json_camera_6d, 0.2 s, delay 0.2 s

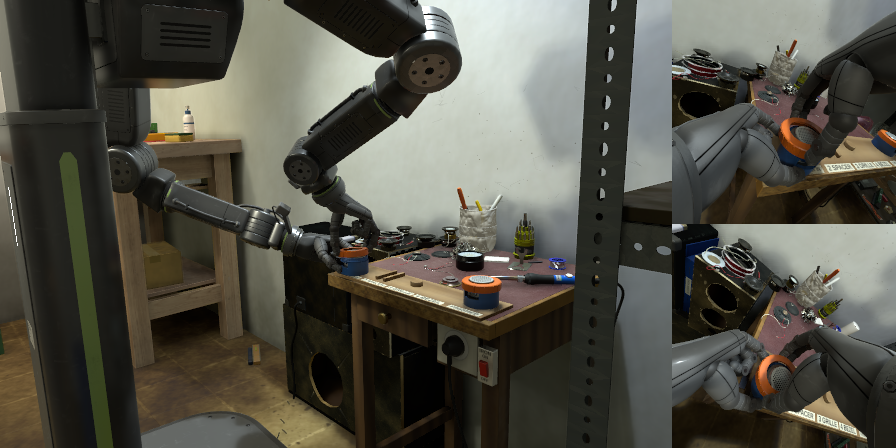R 32 47 1035, 2 98 19, 90 -10 42, 53, tips 12 7 104, 19 72 105, 5 73 105, -8 36 47, -18 35 43. L 27 80 1048, 61 54 -58, -74 15 -65, 29, tips 13 -10 104, 13 -64 105, 5 -38 53, -8 -36 47, -19 -35 42. Base. Camera 858, -4 -98 -19
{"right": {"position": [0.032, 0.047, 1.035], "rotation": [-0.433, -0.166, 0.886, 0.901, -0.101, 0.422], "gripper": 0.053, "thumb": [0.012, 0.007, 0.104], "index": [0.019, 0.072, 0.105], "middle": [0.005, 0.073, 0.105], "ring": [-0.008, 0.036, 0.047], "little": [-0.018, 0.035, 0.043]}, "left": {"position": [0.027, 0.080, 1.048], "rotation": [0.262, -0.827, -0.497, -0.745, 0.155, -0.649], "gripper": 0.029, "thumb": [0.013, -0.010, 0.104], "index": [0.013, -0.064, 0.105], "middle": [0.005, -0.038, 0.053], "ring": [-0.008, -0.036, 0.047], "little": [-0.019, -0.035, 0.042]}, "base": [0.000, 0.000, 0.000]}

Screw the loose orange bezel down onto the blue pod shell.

{"right": {"position": [0.031, 0.049, 1.035], "rotation": [-0.535, -0.150, 0.832, 0.845, -0.118, 0.522], "gripper": 0.055, "thumb": [0.012, 0.005, 0.104], "index": [0.019, 0.073, 0.105], "middle": [0.005, 0.074, 0.105], "ring": [-0.008, 0.036, 0.047], "little": [-0.018, 0.035, 0.043]}, "left": {"position": [0.027, 0.080, 1.048], "rotation": [0.263, -0.828, -0.496, -0.743, 0.154, -0.651], "gripper": 0.014, "thumb": [0.016, -0.035, 0.099], "index": [0.016, -0.041, 0.099], "middle": [0.005, -0.038, 0.053], "ring": [-0.008, -0.036, 0.047], "little": [-0.018, -0.035, 0.042]}, "base": [0.000, 0.000, 0.001]}
